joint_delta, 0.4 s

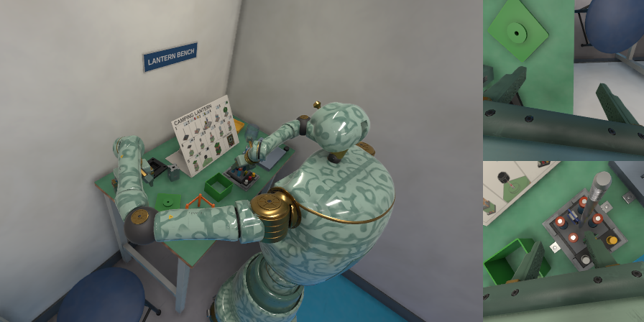R joints 84 20 -97 116 85 -115 147, 446 -53 108, 46 -9 -89, -20 -98 -1, 64. L joints 79 60 -71 83 117 -111 57, 522 417 146, 0 -1 -100, 0 100 -1, 110. Torso joints 323. Base. Camera -92 611 923, 46 -57 -67, -63 -75 20

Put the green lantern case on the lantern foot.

R487387517438487537367545 L500500500501500500501500 B500500500
